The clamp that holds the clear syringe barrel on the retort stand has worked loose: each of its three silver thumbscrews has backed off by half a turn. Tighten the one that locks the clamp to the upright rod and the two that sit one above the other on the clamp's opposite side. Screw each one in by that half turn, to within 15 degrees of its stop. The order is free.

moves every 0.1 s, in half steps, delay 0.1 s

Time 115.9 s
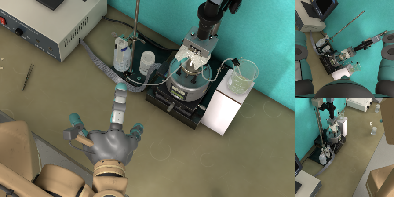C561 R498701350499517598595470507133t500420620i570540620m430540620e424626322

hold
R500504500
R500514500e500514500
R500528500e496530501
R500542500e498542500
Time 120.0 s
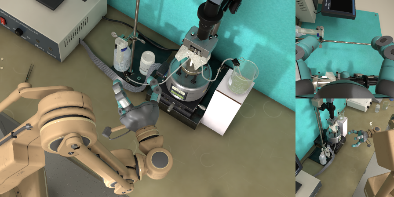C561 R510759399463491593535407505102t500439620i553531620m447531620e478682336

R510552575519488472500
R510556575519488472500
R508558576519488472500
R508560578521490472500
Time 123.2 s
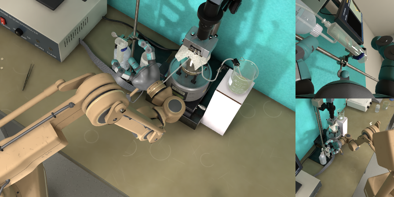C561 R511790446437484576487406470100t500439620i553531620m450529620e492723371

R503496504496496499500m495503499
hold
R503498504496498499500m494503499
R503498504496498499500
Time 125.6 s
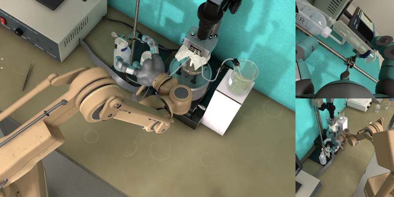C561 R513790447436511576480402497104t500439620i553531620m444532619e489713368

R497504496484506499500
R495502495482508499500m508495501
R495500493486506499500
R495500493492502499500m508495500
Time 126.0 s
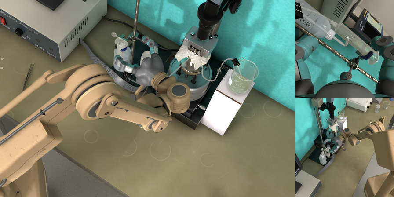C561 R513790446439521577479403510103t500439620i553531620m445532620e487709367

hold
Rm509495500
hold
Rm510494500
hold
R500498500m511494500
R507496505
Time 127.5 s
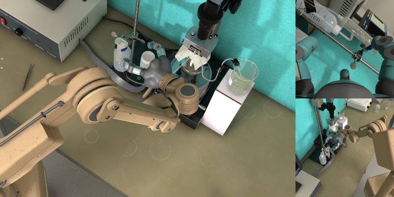C561 R520790443440527575476404516097t500439620i553531620m454527620e488707364

R495506464470496479500
R490510465469492477500
R484512466469490477500
R480512467469490477500
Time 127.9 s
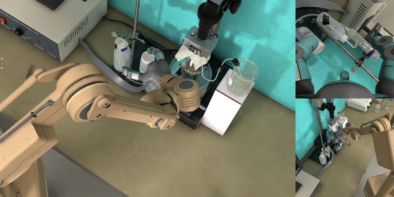C561 R519791435444550566462414533101t500439620i553531620m448530620e483698361

R478514469469488477500
R477516472469486477500
R475516474471484477500
R473516474472484479500
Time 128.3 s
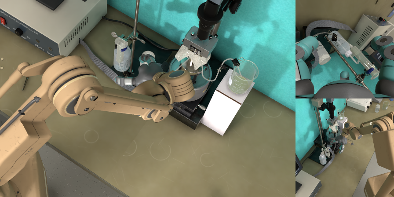C561 R515794429449571548446430547101t500439620i553531620m448530620e477691361

R475514472472484479500
R475514474472482479500
R477512476473480476500
R478510478473480476500
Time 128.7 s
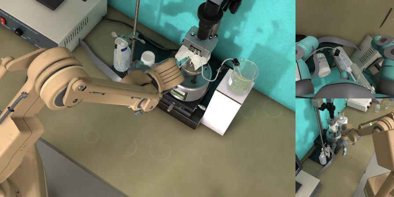C561 R510798423456586527431449551101t500439620i553531620m448530620e471686362

R478508478476480478500
R480508479476480478500
R482506479475480476500
R483504483475480476500
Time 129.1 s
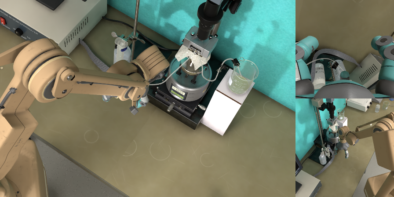C561 R506800418469595505417470548101t500439620i553531620m448530620e464683364

R485500482478478478500
R487498484478478478500
R487496486477478476500
R488494490477478476500
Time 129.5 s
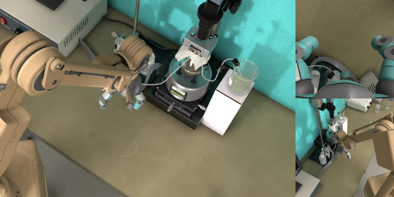C561 R503800415485598485408492538101t500439620i553531620m448530620e458681367

R490492492479478475500
R493490493479478475500
R493488495479478475500
R492486499479478475500
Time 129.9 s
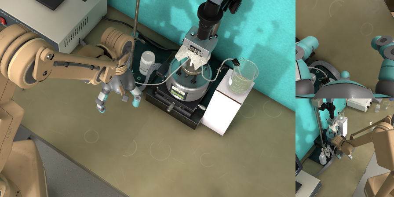C561 R501799413506595469403513522101t500439620i553531620m448530620e453680370

R492484503481478475500
R495482505481478475500
R495480507481476475500
R494480511483476473500
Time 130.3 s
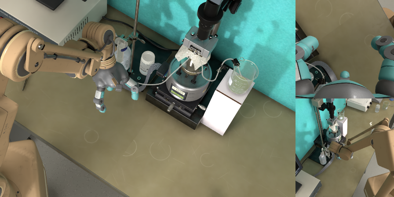C561 R500796413528587459405532504101t500439620i553531620m448530620e447679373

R492478514483478473500
R493476518483478473500
R494474521483478473500
R492472524485478472500
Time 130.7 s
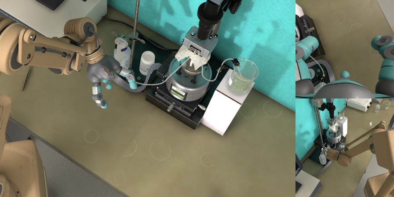C561 R498791416551574455414549483101t500439620i553531620m448530620e442680376

R491472526485478472500
R489472528485476472500
R488472533485476472500
R486470535487478472500
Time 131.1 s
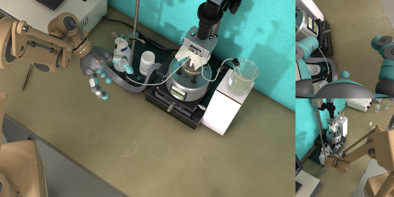C561 R497785422571557458430561464101t500439620i553531620m448530620e437682381

R485470539486478470500
R484472544486478470500
R480474546486480470500
R478476549486480470500
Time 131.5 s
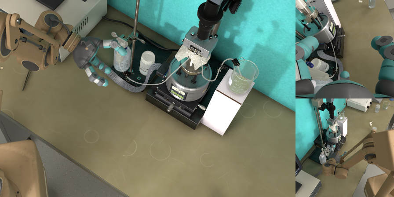C561 R494779430587536466450569447101t500439620i553531620m448530620e433685386

R479478553488478470500
R480480557488478470500
R480486559486480470500
R483492560487482472500
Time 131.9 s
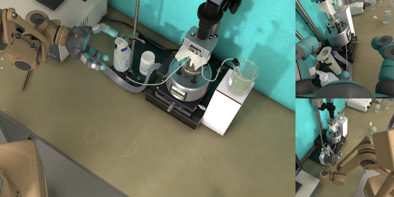C561 R490774441596514477474572435101t500439620i553531620m448530620e428691392

R486498555489484476500
R493502548492488477500
R495506540493490483500
R498508531494492487500
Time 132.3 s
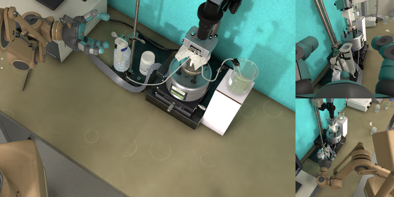C561 R487773453599494488495569428101t500439620i553531620m448530620e427700399

R499504518497494492500
R499502506499498496500
R500500500
hold
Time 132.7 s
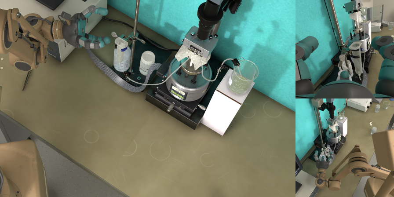C561 R487774457599488492502567425101t500439620i553531620m448530620e427705402

hold
R508496497
R513492494
R517490493
R517492493
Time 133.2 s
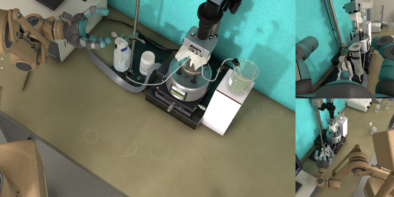C561 R488774457599488492502567425101t500439620i553531620m448530620e427704402

R515494493
R511496496
R506496499
R504496501
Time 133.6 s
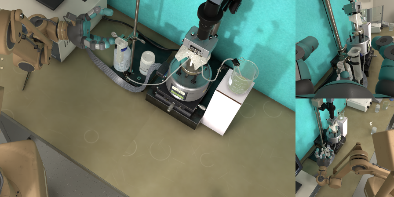C561 R491773456599488492502567425101t500439620i553531620m448530620e429703401

R503500504
R503502504502500500500
R503502504506500499500
R502502502508502499500
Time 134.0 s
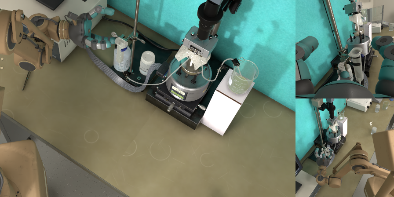C561 R492773456599488492502567426101t500439620i553531620m448530620e429703401

R502502502508502499500
R504502501508502499500
R504500501508502499500m499501500
R504500501508502501500m498501499
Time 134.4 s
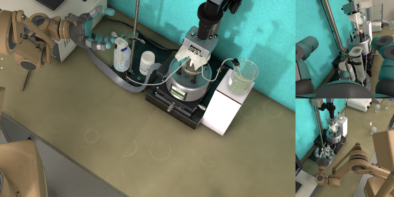C561 R492773457599487490502571429101t500439620i553531620m448530620e430704401

R502500502508502499500
R502500502508502499500
R502500502508502499500
R502500502508502499500m498501500
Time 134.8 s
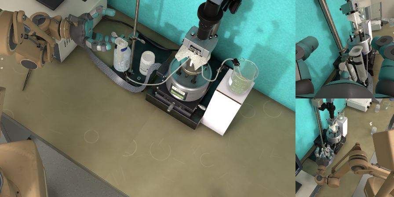C561 R492773457598487488501574433101t500439620i553531620m448530619e430705402

R502500502508502499500
R502500502508502499500
R502500502510502498500
R500498502510502498500
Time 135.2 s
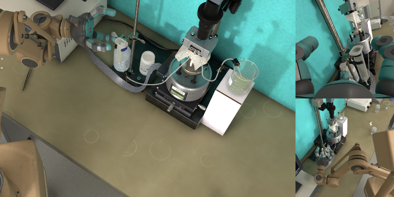C561 R493774457598488486500577436103t500439620i553531620m446531619e430705402

R500498502510502498500
R500498502510502498500m502499501
R500498500510502498500
R500496500510504498500m503498501
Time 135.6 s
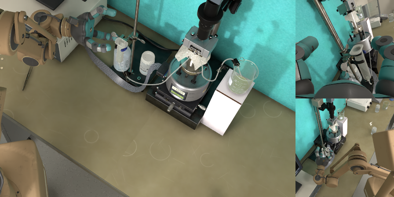C561 R493774457598487483500581441104t500439620i553531620m444532619e430706402

R500496498509504496500m504498501
R498496498509502496500m505497501
R498496498512502498500m506496501
R498496498512504498500m507496501
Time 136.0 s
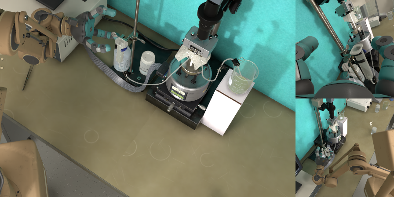C561 R493773457597487481501584447104t500439620i553531620m444533619e430707403

R496496499513504496500
R495496497513504496500m507496500
R495494495513504496500m507496500
R495494495514504497500
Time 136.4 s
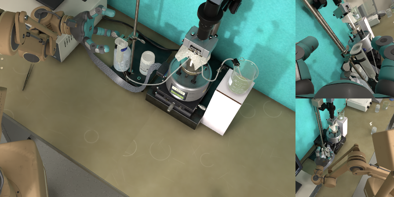C561 R492773457596486477501589454103t500439620i553531620m446531620e430707403

R495496495513504496500m506496500
R493496493513504496500
R493498493513504496500
R492498491513504496500
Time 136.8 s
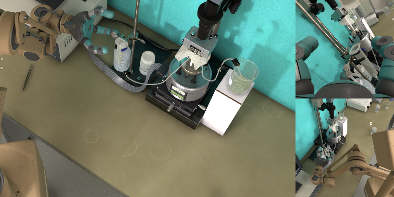C561 R491773456595486473503593463102t500439620i553531620m447531620e430708403

R492498491513504496500
R492498491513504496500
R492498491508502499500
Rm506496500
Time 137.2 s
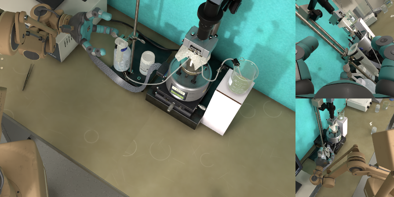C561 R490773455594486469505596472102t500439620i553531620m447531619e430708404

hold
hold
R498500502m507496500
R501502508500500500500
R499502506506498501500m507496500
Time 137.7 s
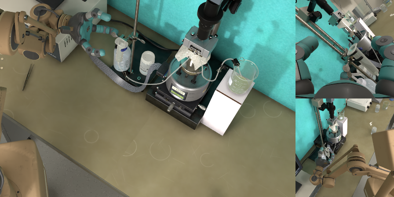C561 R490773455594486468505596473102t500439620i553531620m447531619e430708404

R498502498516498501500
R499502492527498503500m502499500
R500506490533500502500
R500508488537500501500m499500501
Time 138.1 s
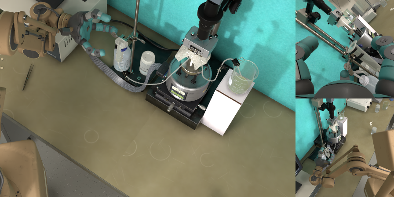C561 R490773455594490468505599484098t500439620i553531620m452528619e429708403

R500510488539500501500m498501501
R500510488539502503500m497501501
R502510487539504503500m497502500
R502510487539504501500m497502499
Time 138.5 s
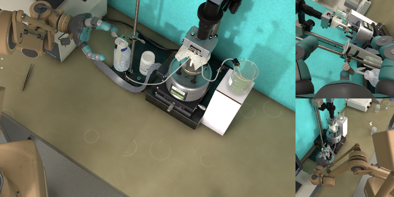C561 R490776453594499466505599511099t500439620i553531620m450529620e429705402

R502510489536504499500
R500510490535506500500
R500508490531506500500
R500502490518502501500
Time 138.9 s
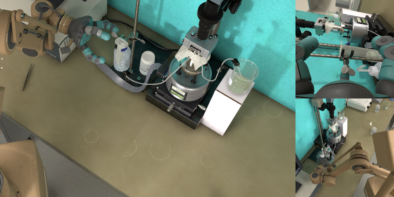C561 R490778451593509464506593537101t500439620i553531620m448530620e430702400

R501498492508500501500
R498496490504500499500
R496498491506502499500
R497502492511502496500
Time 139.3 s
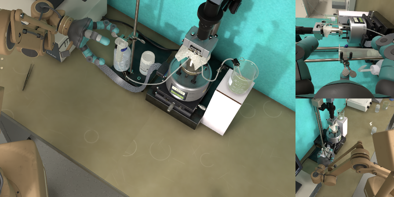C561 R490778449593512464506589546102t500439620i553531620m447531619e430701399

R497504494517502493500
R495506495524504489500m503498501
R495508497526504489500
R495508497528504489500m505497501
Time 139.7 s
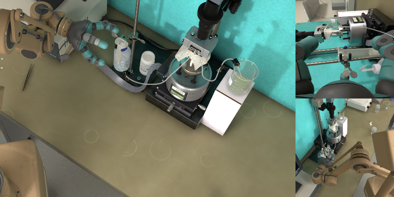C561 R489779448593512464511583555104t500439620i553531620m444532619e429701399

R495510497528504489500
R495510497530504488500m506496501
R495512497530504488500m507496501
R495512497528504489500
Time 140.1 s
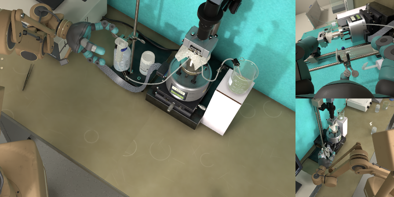C561 R489782448592511464519569570104t500439620i553531620m444532619e429703401

R496512499528504487500m508496501
R496514501528504487500
R496514501528504489500m509495500
R496514501528504489500
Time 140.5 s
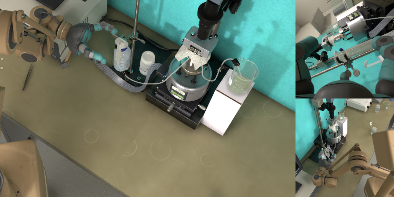C561 R488785448592510463527551582104t500439620i553531620m444532620e429706402

R496516501528504489500m510494500
R496516503528504489500
R499516504528504489500
R499516506526502489500m509495500
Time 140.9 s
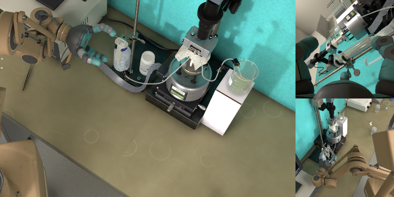C561 R488788449592510463533531589102t500439620i553531620m446531619e429709404

R501518508526502489500
R502518510526502489500
R502516510526504489500m504498501
R502516512526504489500m502499501
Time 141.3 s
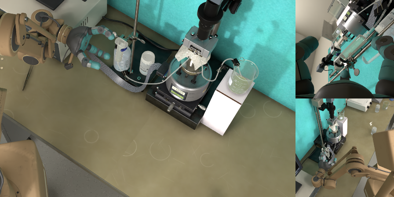C561 R488791450592509463536510593098t500439620i553531620m452528619e429712406

R504516513526502489500m500500501
R505514515526502489500m498501500
R507512515525502491500m496502500
R506508513515502495500m495503500
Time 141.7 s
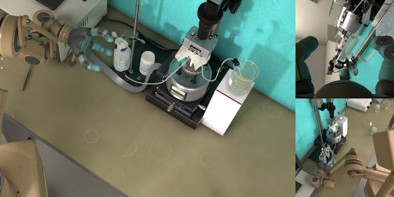C561 R489794453592508462538488592097t500439620i553531620m454527620e430716407

R506504509506500499500m494503500
Rm493504499
R503500504m492505499
R498496498m491505499
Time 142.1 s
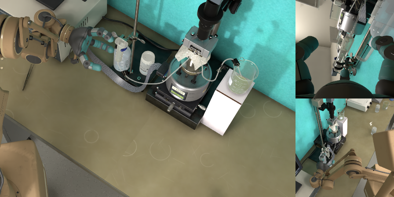C561 R489795454592509462539480590097t500439620i553531620m453527620e430718408

R493492495m490506499
R487490494496492503500m490506499
R481492497495486505500m496502499
R474494503493478507500m501499500
